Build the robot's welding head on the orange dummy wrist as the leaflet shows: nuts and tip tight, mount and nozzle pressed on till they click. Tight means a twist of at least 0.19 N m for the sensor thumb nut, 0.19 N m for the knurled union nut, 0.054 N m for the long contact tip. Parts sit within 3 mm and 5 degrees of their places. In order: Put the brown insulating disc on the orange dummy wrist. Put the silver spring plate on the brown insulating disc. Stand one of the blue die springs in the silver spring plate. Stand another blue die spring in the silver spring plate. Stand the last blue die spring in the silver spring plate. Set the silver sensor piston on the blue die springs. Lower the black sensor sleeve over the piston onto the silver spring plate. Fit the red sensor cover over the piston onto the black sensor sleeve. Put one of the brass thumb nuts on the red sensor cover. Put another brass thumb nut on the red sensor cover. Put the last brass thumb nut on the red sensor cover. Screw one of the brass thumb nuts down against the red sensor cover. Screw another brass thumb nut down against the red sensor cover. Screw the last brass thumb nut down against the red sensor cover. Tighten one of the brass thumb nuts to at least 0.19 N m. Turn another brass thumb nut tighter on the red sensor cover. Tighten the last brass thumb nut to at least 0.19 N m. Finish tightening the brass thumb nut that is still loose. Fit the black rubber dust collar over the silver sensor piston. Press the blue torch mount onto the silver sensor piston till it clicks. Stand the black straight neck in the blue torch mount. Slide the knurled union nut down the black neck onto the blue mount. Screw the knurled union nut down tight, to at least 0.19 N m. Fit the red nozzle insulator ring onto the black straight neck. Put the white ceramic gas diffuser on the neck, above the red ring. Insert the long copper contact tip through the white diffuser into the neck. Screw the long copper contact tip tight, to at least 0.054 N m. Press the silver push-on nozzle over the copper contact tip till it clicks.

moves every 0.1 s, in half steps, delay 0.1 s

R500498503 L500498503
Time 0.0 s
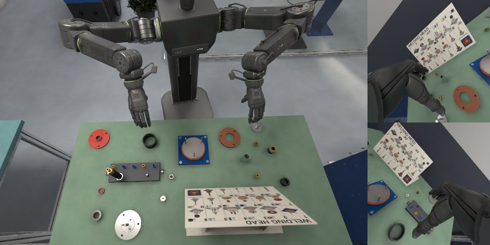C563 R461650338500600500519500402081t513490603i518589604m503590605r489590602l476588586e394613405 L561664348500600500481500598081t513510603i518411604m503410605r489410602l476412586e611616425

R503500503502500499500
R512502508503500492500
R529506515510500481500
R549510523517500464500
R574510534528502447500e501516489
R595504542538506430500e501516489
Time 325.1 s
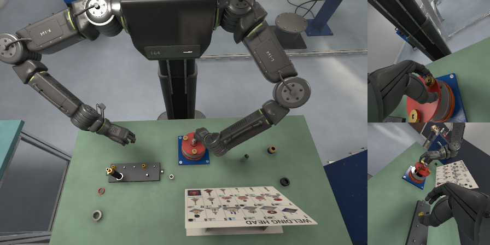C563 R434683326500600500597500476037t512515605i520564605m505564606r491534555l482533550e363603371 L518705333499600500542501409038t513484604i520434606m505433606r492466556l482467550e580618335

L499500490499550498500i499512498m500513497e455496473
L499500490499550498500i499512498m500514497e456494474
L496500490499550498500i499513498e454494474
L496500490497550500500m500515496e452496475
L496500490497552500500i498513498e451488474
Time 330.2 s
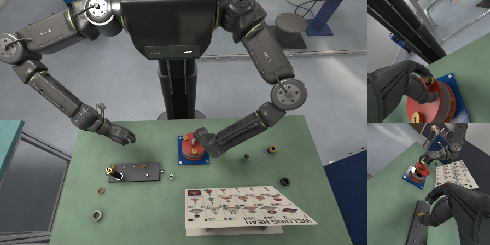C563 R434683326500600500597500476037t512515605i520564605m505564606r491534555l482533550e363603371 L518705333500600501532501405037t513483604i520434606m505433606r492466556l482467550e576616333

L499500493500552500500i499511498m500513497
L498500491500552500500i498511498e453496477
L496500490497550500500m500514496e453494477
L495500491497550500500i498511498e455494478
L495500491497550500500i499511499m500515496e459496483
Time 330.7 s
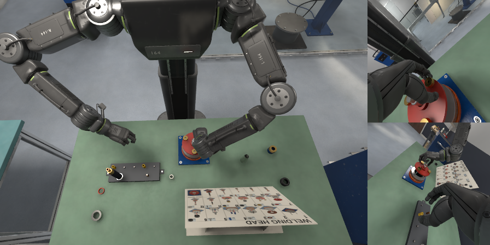C563 R434683326500600500597500476037t512515605i520564605m505564606r491534555l482533550e363603371 L517705333500600501499501400036t513483604i520436605m505434606r492466556l482467550e568616329

L495500491500548500500m500515496e457496484
L495500491499542498500i498512498m500515496e460492484
L495500491497532500500m500516496e463490485
L496500490497522500500m500516495e474488488
Lm500516495
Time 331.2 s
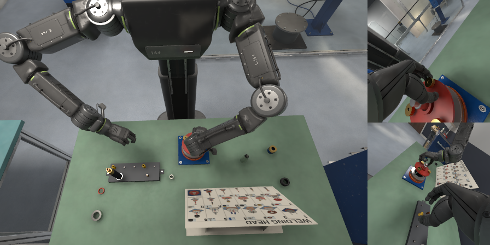C563 R434683326500600500597500476037t512515605i520564605m505564606r491534555l482533550e363603371 L516705333501600501471501404034t513483604i520437606m505436606r492466556l482467550e561615326

hold
Lm500517495
hold
hold
L502500506t500503500i499509498m500514495
L504500520i499508498
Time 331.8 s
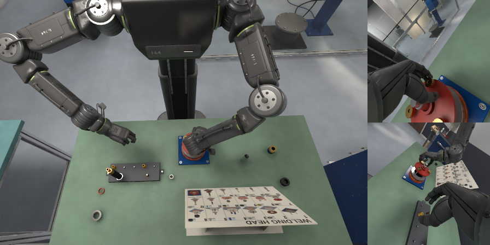C563 R434683326500600500597500476037t512515605i520564605m505564606r491534555l482533550e363603371 L516705333501600501468501405034t513483604i520437606m505436606r492466556l482467550e559614325

L503500521
Li499504498m500510496
L501498510i499500499m500506497
Li499498500m500503499
Li500496501m500499500
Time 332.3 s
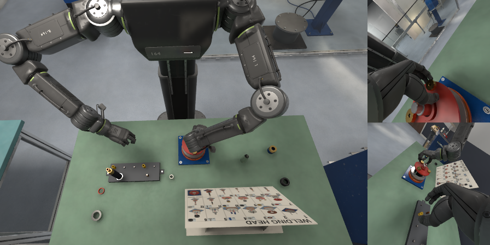C563 R434683325500600500597500476037t512515605i520564605m505564606r491534555l482533550e363603371 L517705336501600500468500405030t513486604i519443603m506445602r492466556l482467550e561614325

L501498502i501494502m500497501
Li501494501m500495501
Lm500492502
L504500502m500493502
Lm500495502
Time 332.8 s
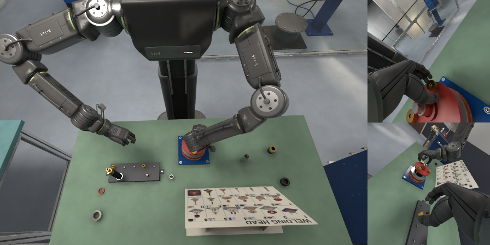C563 R434683325500600500597500476037t512515605i520564605m505564606r491534555l482533550e363603371 L517705336501600500468500405036t513486604i519436605m506440603r492466556l482467550e561614325

hold
hold
Lt500502500i500498500m500497500
hold
hold
hold
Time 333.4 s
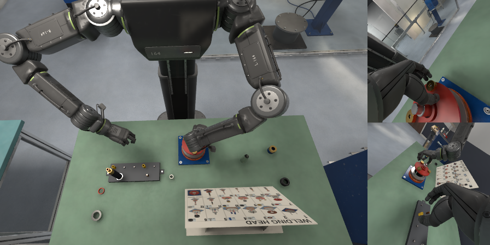C563 R434683326500600500597500476037t512515605i520564605m505564606r491534555l482533550e363603372 L517705336501600500467500405042t513488604i520434605m506433605r492466556l482467550e561614325

L501498502500496500500t500497500i500502500m500503500
L501498502500482500500i500501500m500501500
L501500502500464500500t500492499i500503500m500504499r500500499l501500499
L503500503500438500500t500497500i500503500m500504500l501500500e547502518
L503500503500414503500t500496500m500503500l500500499
L503500503498396501500t500501500l500500501
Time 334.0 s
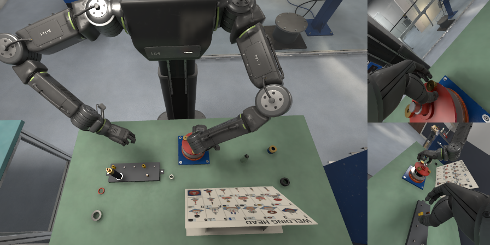C563 R434683326500600500597500476037t512515605i520564605m505564606r491534555l482533550e363603372 L517705336501600500489500401033t513482604i520437605m506437605r492466555l482467550e564614327

L501500502498388501500t500497500i500501500m500502500l500500499e584502541
L501498502501386502500t500502500m499500500r500500501l501500500
L501498502501390502500e576496545
L501498502501406502500m500499500
L504498499498426501500
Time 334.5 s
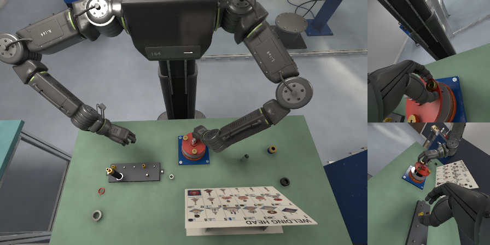C563 R434683326500600500597500476037t512515605i520564605m505564606r491534555l482533550e363603372 L517705336501600500559500419032t513483604i520438605m505438605r492466556l483467550e580615334

L515498490498454501500l499500500
L527500479l499500500
L523502480501498502500
L515500487501512502500m500501500
L506500492500528500500i500504500
